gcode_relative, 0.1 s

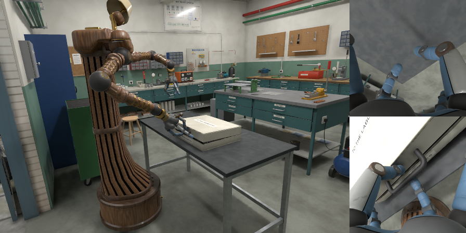R 471 -393 95, 68 24 -69, -67 -16 -72, 23, tips 0 -22 179, 146 0 157, 0 21 179, -145 0 159. L 495 229 280, 0 -1 -100, -94 -34 0, 44, tips 0 32 179, 144 0 160, 0 -32 179, -146 0 158. Base. Camera 202 -1811 590, 14 96 -26, 99 -16 -5

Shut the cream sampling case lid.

T1 G91 G1 X-3.9 Y-1.5 Z4.2 A-0.1 B0.7 C0.0 S21.8
T2 G91 G1 X0.0 Y0.0 Z0.0 A0.0 B0.0 C0.0 S44.0
